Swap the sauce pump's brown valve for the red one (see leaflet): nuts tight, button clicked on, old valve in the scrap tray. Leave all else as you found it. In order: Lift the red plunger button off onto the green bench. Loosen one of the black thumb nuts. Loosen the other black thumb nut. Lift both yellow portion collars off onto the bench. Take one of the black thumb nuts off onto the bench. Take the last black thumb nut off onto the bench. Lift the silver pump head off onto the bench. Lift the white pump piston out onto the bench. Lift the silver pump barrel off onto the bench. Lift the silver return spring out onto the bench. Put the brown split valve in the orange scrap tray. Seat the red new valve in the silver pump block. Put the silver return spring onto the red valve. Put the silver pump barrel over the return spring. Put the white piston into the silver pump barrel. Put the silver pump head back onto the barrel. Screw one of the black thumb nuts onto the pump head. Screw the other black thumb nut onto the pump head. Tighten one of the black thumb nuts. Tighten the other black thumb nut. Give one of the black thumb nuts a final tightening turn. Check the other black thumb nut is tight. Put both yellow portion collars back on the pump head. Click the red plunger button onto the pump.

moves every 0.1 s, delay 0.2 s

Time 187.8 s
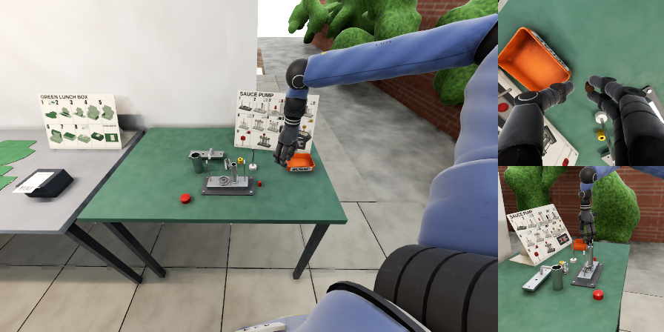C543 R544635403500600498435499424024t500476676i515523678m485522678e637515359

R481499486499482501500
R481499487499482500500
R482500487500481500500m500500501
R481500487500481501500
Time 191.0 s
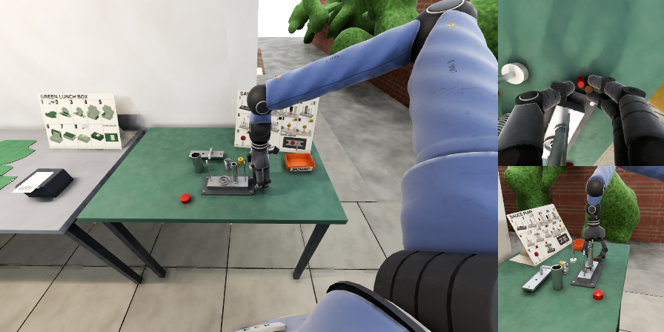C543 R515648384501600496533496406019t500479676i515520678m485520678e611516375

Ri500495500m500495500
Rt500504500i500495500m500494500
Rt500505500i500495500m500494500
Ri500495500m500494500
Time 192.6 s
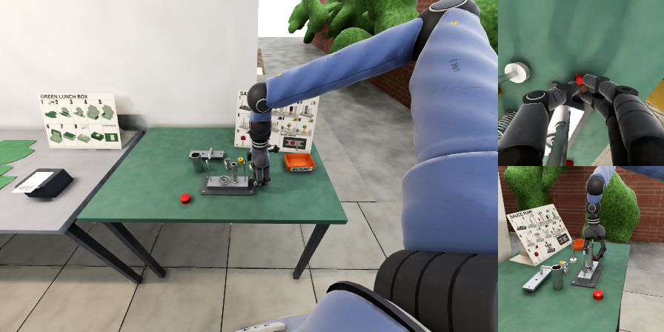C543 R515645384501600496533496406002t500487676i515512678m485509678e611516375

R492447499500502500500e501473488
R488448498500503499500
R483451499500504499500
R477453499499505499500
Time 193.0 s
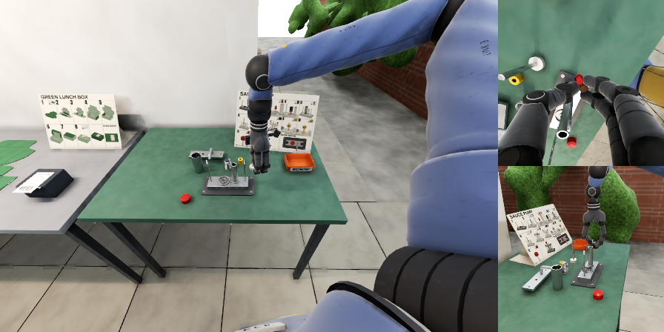C543 R512625384500600496531496405002t500487676i515512678m485509678e613505370

R468460499499507499500e475478500
R460468499500510500500e464471499
R454486499500511500500e457475502
R453504499500511500500e455492510
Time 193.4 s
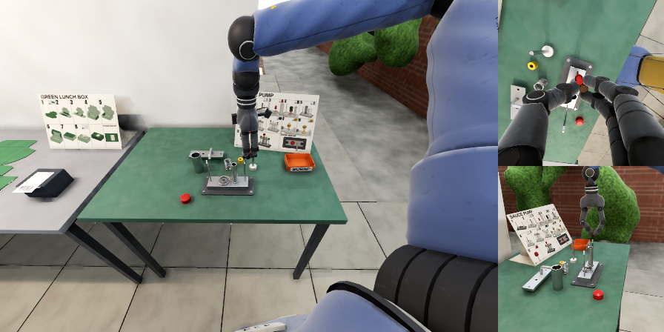C543 R501607384501600496521496402001t500487676i515512678m485509678e605495368

R460523499500510500500e462511517
R468536499500509501500e469522520
R477545499500506501500e476528520
R484547498501503501500e483532520
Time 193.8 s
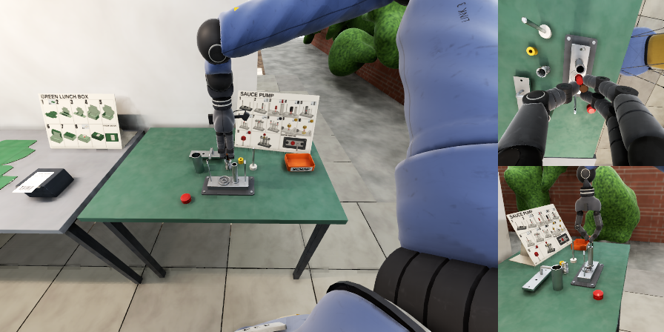C543 R482611384501600495505495400001t500487676i515512678m485509678e586489371

R491545498501502501500e491538520
R495539498
R499525498
R500510498
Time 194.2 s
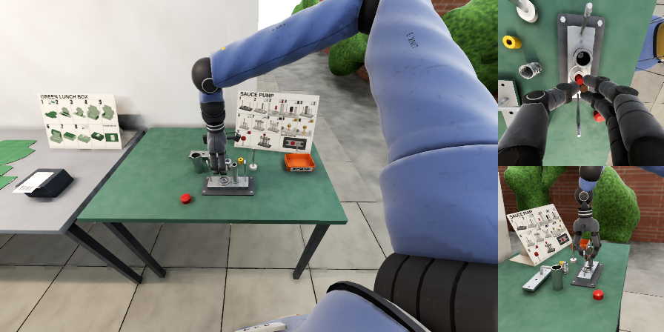C543 R476632383501600495500495400001t500487676i515512678m485509678e576502379

Rt500507498i500494498m500496499
Rt500505498i500495498m500497499
hold
hold
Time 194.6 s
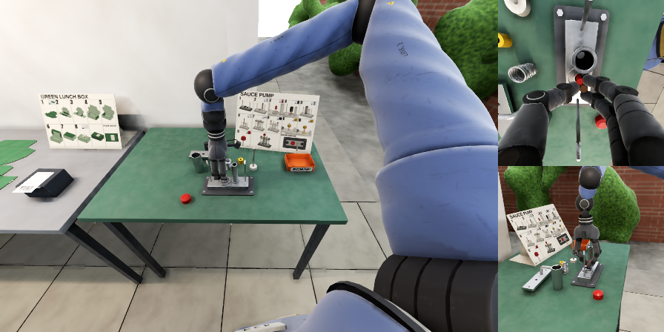C543 R476637383500600496500496400002t500487676i515512678m485510678e575507382

hold
R499500499
R498502499
R498504499
R498504498
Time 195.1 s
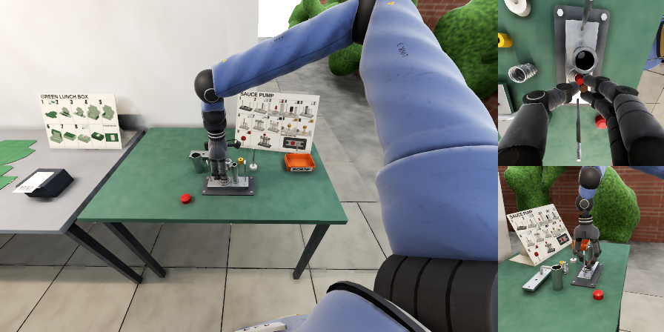C543 R476637383500600496500496400002t500487676i515512678m485510678e575507382

R499503498
R499502499
R500503499
R500504499
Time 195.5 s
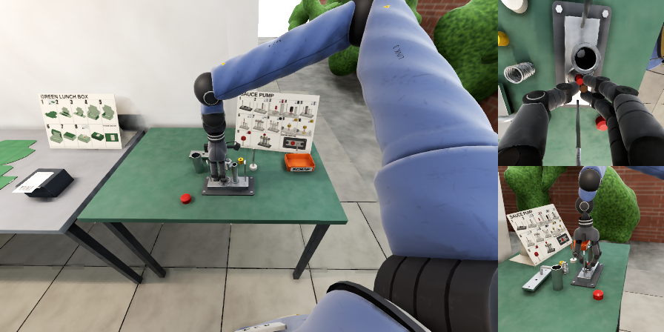C543 R475639383500600496500496400002t500487676i515512678m485510678e574509382

R500504499
R499503499t500506498
R499499499t500507497m500496498
Ri500494498m500495498
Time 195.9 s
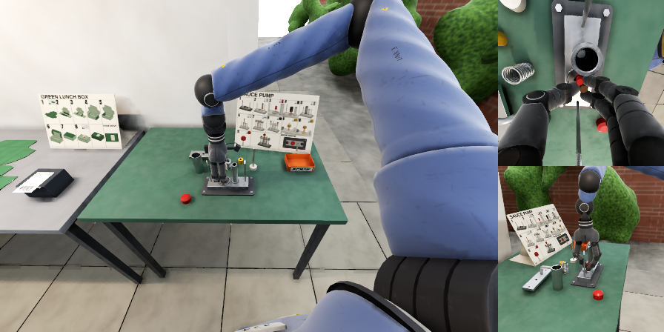C543 R475641383500600496500496400001t500487676i515512678m485509678e574510383

hold
hold
hold
hold
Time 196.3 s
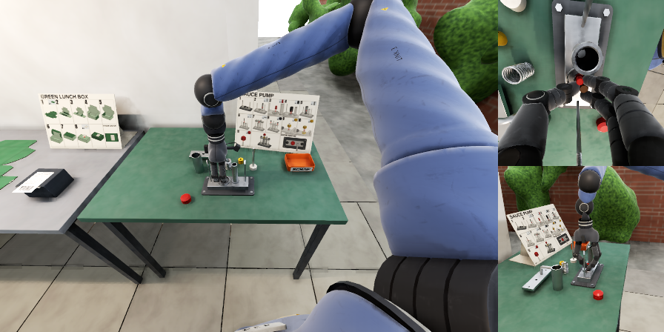C543 R475640383500600496500496400001t500487676i515512678m485509678e574510383

hold
Rt500503499i500497499m500498499
Rt500499500i500501500m500501500
Rt500498500i500502500m500502500
Rt500497500i500503500m500503500
Rt500496500i500504500m500504500
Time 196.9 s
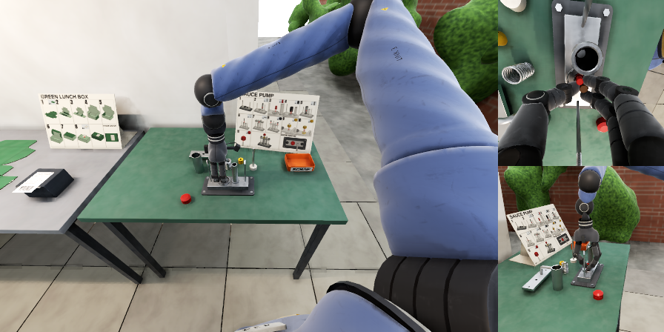C543 R475640383500600496500496400002t500487676i515512678m485510678e574510383

Rt500491500i500510500m500512500
Rt500493500i500511500m500514500
Ri500510500m500513500
Ri500506501m500509501
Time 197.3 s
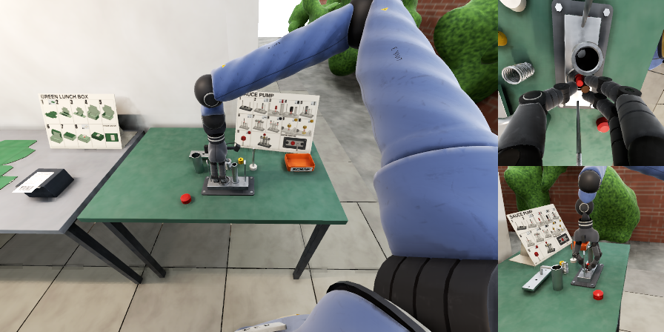C543 R475640383500600496500496400012t500481676i515517677m485515678e574510383

Rt500499501
Ri500499500m500499500
Ri500496500m500496500
Rm500495500
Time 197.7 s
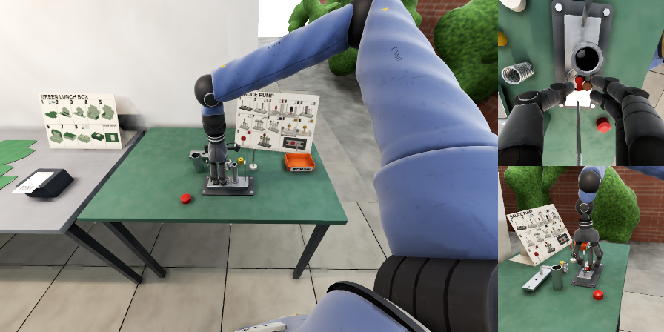C543 R475641383500600496500496400028t500477676i515527678m485528678e574510383

hold
hold
hold
hold
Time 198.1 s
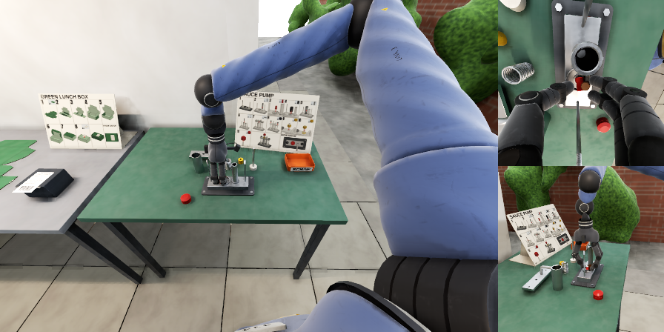C543 R475641383500600496500496400025t500476677i515523678m485523678e574510383

R500499498500501500500
R500499498500504500500
R500499498501507500500
R501498496501511499500
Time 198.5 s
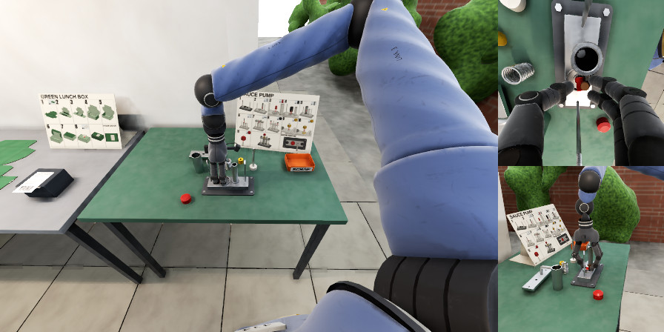C543 R475641383500600496499496400025t500476677i515523678m485523678e574510383

R502498495501515499500
R502499495501518500500
R502500495501518500500
R502500495502518499500e501502501
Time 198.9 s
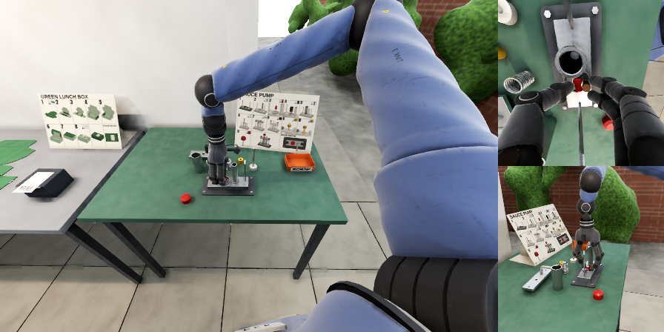C543 R476640382500600497482497402024t500476677i515523678m485523678e576511383

R502499495502517499500e500501500
R501499495501515499500e502503501
R501499496501513500500e502504501
R501499498501509500500
